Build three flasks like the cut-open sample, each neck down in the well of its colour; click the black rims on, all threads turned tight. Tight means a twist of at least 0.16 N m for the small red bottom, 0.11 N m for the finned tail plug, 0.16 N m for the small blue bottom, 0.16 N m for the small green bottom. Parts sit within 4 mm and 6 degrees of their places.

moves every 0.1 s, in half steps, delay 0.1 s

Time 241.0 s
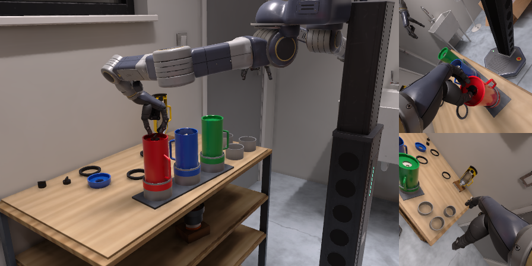C518 R564572653502600500403502524096t515488623i524606624m506607625r490540566l478540559e662546641 L462596535499600499415498448020t515471624i524436626m506436625r490460565l479461557e486534466

L503498500502396501500
L503498500503398500500e563488429
L501500498502402501500
L501500498502406501500e537440462
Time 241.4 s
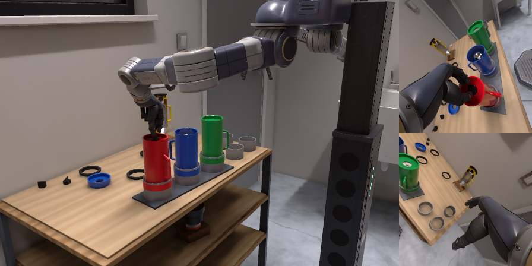C518 R564572653502600500403502524096t515488623i524606624m506607625r490540566l478540559e661546642 L462596535499600499487499401020t515471624i524436626m506436625r490460566l478461559e499534449

L503500500502420501500e519416484
L503498500502440501500
L503498500503448500500
L503500500501450498500e495454511
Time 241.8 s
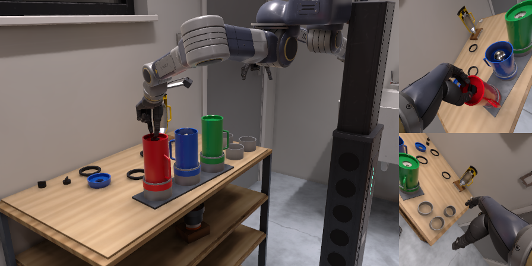C518 R564572653502600500403502524096t515488623i524606624m506607625r490540566l478540559e661546642 L462596535498600499541500409020t515471624i524436626m506436625r490460566l478461559e504519445

L504500501501450498500e498510499
L503500500502444501500e503572490
Re499498502 L500498497500438503500e503606490
L497498498499432502500e488598506
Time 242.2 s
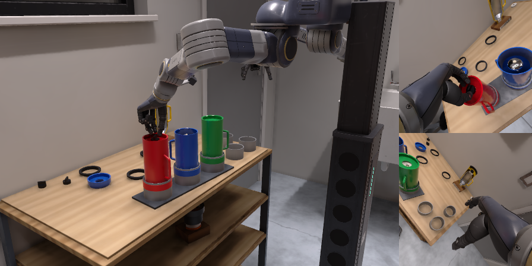C518 R564572653502600500403502524096t515488623i524606624m506607625r490540566l478540559e661546642 L463596535499600500574500432020t515471624i524436626m506436625r490460566l478461559e504520444

L498498499500416500500
L500500500502416501500
L500508500500450503500
R503500500 L501516498497484500500
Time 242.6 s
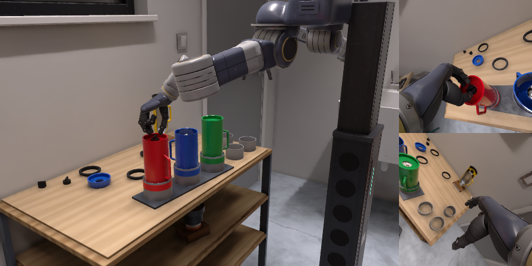C518 R564572653502600500403502524096t515488623i524606624m506607625r490540566l478540559e661545642 L462596535498600501598502482020t515471624i524436626m506436625r490460566l478461559e499539450

L502518497
L502516497e498502503
Le498498503
hold
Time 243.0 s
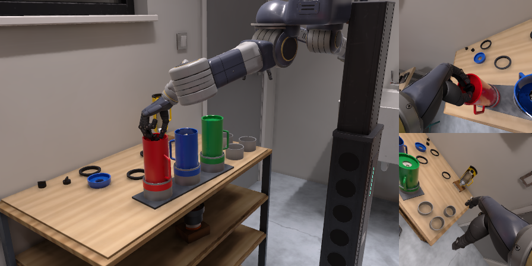C518 R564572653502600501403502524096t515488623i524606624m506607625r490540566l478540559e662545641 L462599535498600499599501485020t515471624i524436626m506436625r490460566l478461559e497541452

hold
Lm500499501
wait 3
L502502497m501499501
hold
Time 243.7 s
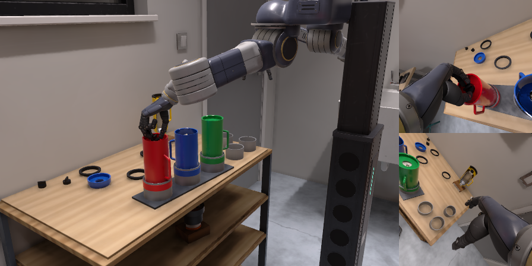C518 R564572653502600500403502524096t515488623i524606624m506607625r490540566l478540559e662545642 L462599535498600499599502485020t515471624i524436626m506436625r490460566l478461559e497541452

Lm501498501
L501502498m500498501
hold
Lt500496500i500505500m500503501
Lt500495500i500506500m500505500
Lt500495500i500506500m500505500
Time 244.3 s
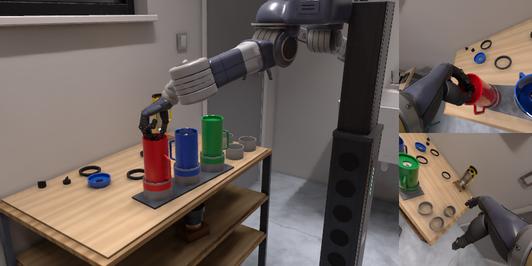C518 R564572653502600500403502524096t515488623i524606624m506607625r490540566l478540559e662545642 L462599535498600499599502485016t515469624i524438626m507438625r490460566l478461559e497541452

Lt500495500i500506500m500505500
Lt500500499i500506500
Li500502499m500505500
Lt500500499m500505500
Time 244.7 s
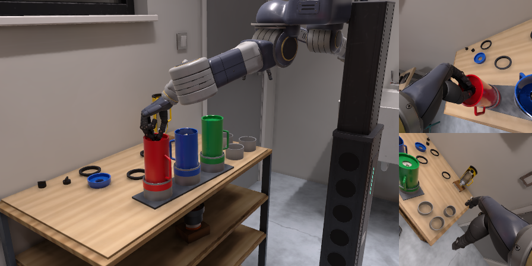C518 R564572653502600500403502524096t515488623i524606624m506607625r490540566l478540559e662545642 L462599535498600499599502485009t515468625i524444626m507443625r490460566l478461559e497541452

Li499500499m500505500
Li499501500m499500500
Lt502479493i497511496m499507495r500500499l500500499
Lt505461481i496520491m498516490r500500497l501500498
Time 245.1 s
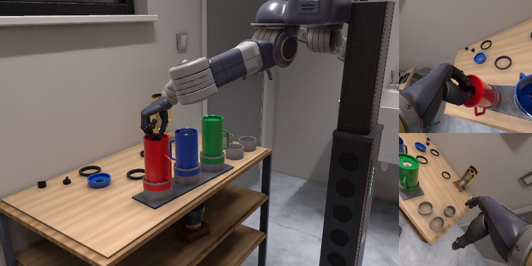C518 R564572653502600500403502524096t515488623i524606624m506607625r490540566l478540559e662545642 L462599535498600499599502485008t515468624i524444626m506447625r490460566l478461559e497541452

Lt508451469i494528485m498522485l501499497
Lr500500497
Lt508455470i497530484m498521486r500500497l501500498
Lr500500497l500500498
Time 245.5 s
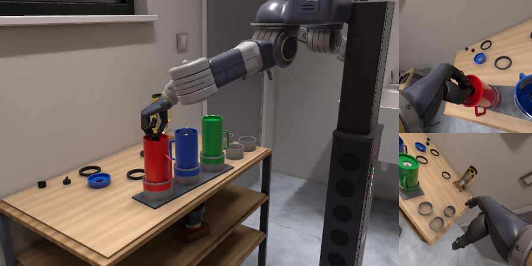C518 R564572653502600500403502524096t515488623i524606624m506607625r490540566l478540559e662545641 L462599535498600499599502485001t516462623i523443626m506449623r490460562l479460556e497541452

L504506498r500500497l500500498
L504510498501506498500r500500497l500500498
L504512498500540497500
L505512496496576495500t506457471r500499498l500499498e534444456
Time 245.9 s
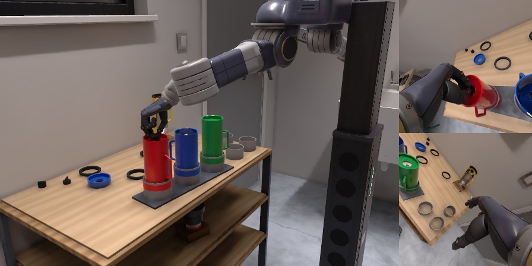C518 R564572653502600500403502524096t515488623i524606624m506607625r490540566l478540559e662545641 L462599535497600500598503479001t516462623i523444626m506449623r490460559l479460553e498541452

L506512495496584495500e527424465
Re499496502 L506512495499578494500e514418483
L505512493498570496500r499499499l500499499e500414500
L502512494498558496500e492434511
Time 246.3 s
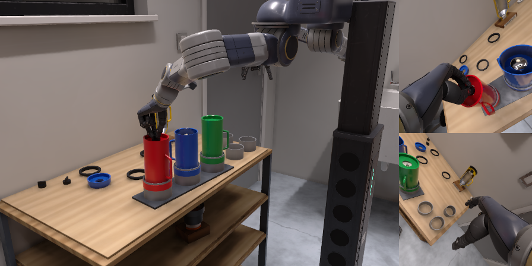C518 R564573653502600500403502524096t515488623i524606624m506607625r490540566l478540559e662545641 L462600535498600500568501427001t516462623i523444626m506449623r490459557l479459552e503526445

L500512493497550498500
L500510493497548498500m498521486r500499499e502526494
Re499498502 L503510492497552498500e504564491
L503510492497564498500e497576500
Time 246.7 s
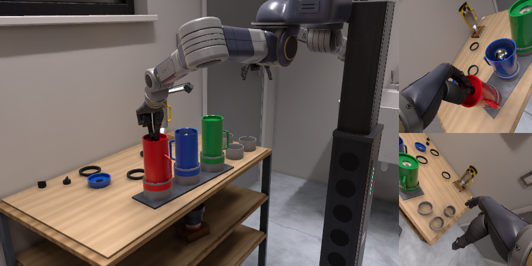C518 R564572654502600500403502524096t515488623i524606624m506607625r490540566l478540559e662545642 L462600535498600500536500407001t516462623i523444626m506449623r490458556l478458551e503520445

Re497506500 L503510492497574498500e484566516
L502510497497582498500i494530483r500499499e467548533
L502510497496592499500e451536551
L501508496496598499500e441518566
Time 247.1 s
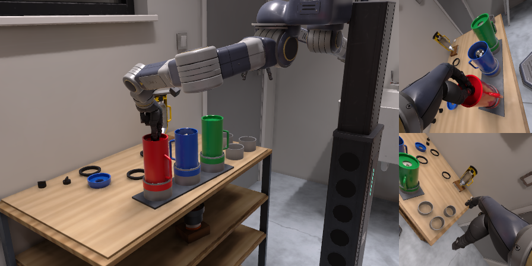C518 R564572653502600500403502524096t515488623i524606624m506607625r490540566l478540559e661546642 L462600535498600500488500401001t516462623i523444626m506449623r490458556l478458551e500534448

L502508494496598499500e440508575
L502508494496598499500e443500580
L501508496494598501500e446492587
L501508496496598502500e452490588
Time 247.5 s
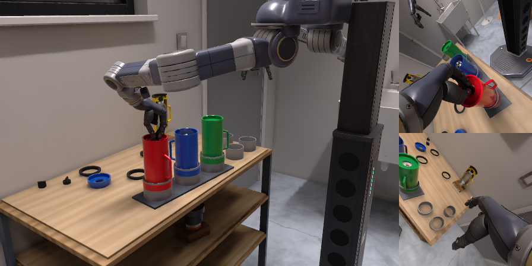C518 R564572653502600500403502524096t515488623i524606624m506607625r490540566l478540559e661546642 L463600535499600500424499435001t516462623i523444626m506449623r490457556l478458551e488536463

L500508497496598502500e461486585
L500506497497568500500e474490560
L500506497497528500500
hold
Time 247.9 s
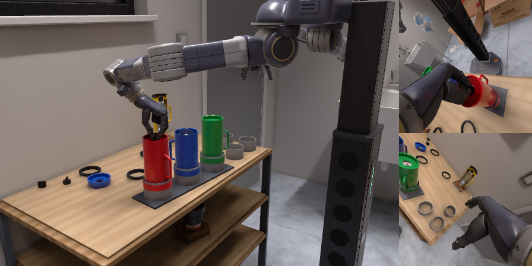C518 R564573653502600500403502524096t515488623i524606624m506607625r490540566l478540559e662546641 L463600535499600499400499494001t516463623i523444626m506450623r490457556l478458551e480533479

L500506497500502503500
hold
hold
hold
L498504499t502473487i497518492m499512493
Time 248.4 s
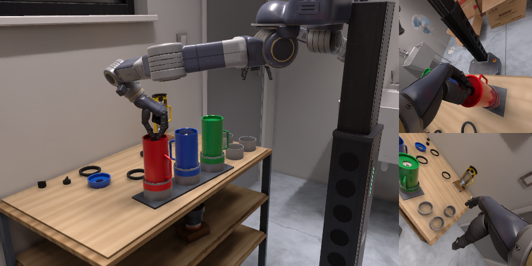C518 R564572653502600500403502524096t515488623i524606624m506607625r490540566l478540559e662546642 L463600535499600499400499497001t516463623i523444626m506450623r490457556l478458551e480533479

L498500499t500497499i500502499m500501499
Lt500502500i499498500m501499500
Lt500502500i498495501m502498500
Lt501503500i500495500m501497500
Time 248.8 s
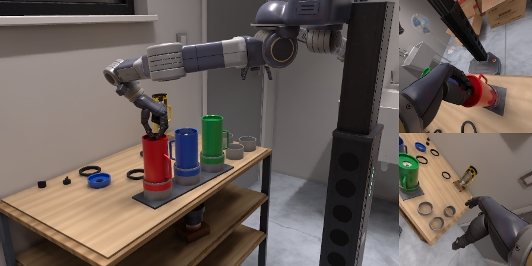C518 R564572653502600500403502524096t515488623i524606624m506607625r490540566l478540559e662546642 L462600535499600499400499497004t516465623i524444626m506448624r490457556l478458551e480533479

L503498500t500506500i500492500m500491500r500501502l500501501
L500484500t500506501i500491500m500489501r500502504l500501504
L500472500500494500500t499503501i499495500l500501503
L500480500500458500500i500499500m500496501r500501506l501501505e511496471
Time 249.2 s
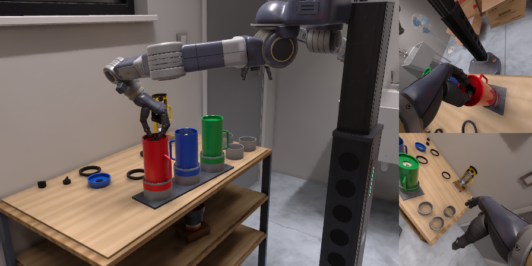C518 R564572653502600500403502524096t515488623i524606624m506607625r490540566l478540559e662546642 L462599535498600499400498497017t516470623i524436626m507440624r490458558l478459552e480533479

L501492498499420502500i500501500l500500503e527506438
L502498497502404501500l500500503e534506424
L502500497502402501500i500501500r500500502l500500502
L502498497502402501500r500500502
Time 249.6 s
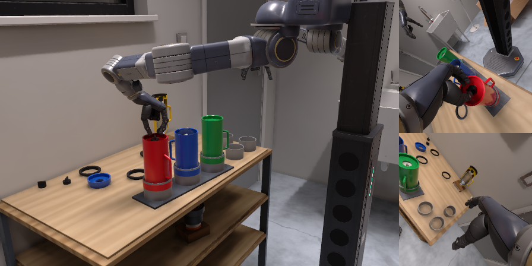C518 R564573653502600500403502524096t515488623i524606624m506607625r490540566l478540559e662546641 L462596535498600498419497441020t515470624i524435626m507436625r490459563l478460557e485532467

L503498500502402501500r500500502e555494426
L502500501502402501500l501500501
L503500500502404501500e552472444
L503500500502414501500l501501501
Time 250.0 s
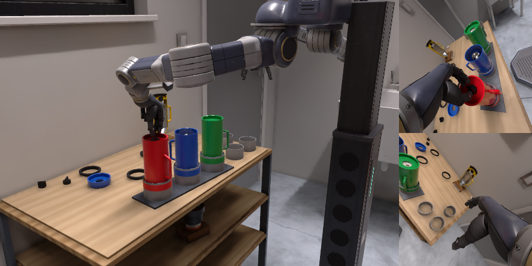C518 R564572653502600500403502524096t515488623i524606624m506607625r490540566l478540559e662546642 L462596535499600497481497402020t515470624i524436626m507436625r490459566l479460559e497532451

L503498500502424501500e522428483
L501500498500432500500
L500500500500442500500
L502498501502450501500e493430524
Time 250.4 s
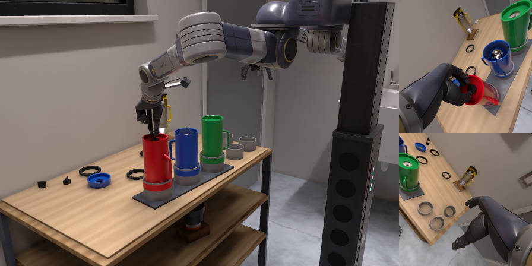C518 R564572653502600500403502524096t515488623i524606624m506607625r490540566l478540559e661546642 L462596535500600497536497407020t515470624i524436626m507436625r490459566l479461560e502517446

L503498500502454501500e495464514
L506500499500454500500e498518496
L504502498500442500500e502580477
L498498499502430501500e495604487
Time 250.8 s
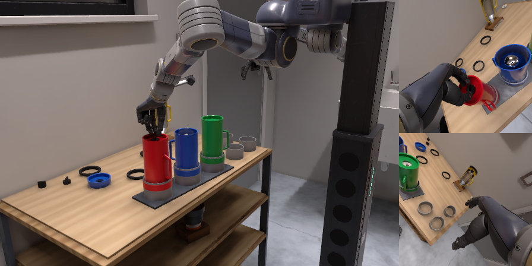C518 R564572653502600500403502524096t515488623i524606624m506607625r490540566l478540559e661546642 L463596535501600497567497426020t515470624i524436626m507436625r490459566l479461560e502510448

L495498497500420503500
L497498498499410502500
L499498502499402502500e437548568
L500500500499400502500
